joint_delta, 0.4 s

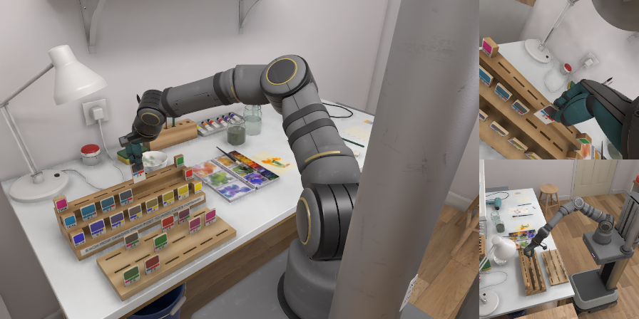R joints 36 59 60 83 -82 40 49, 639 33 164, -1 1 -100, 100 -1 -1, 0, tips 13 32 104, 18 44 106, 3 45 105. Torso joints 562. Base. Camera -129 366 634, 64 -59 -49, -67 -75 2

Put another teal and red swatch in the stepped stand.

R482550466479444467528500t501510496i499492497m500497499 B500500500
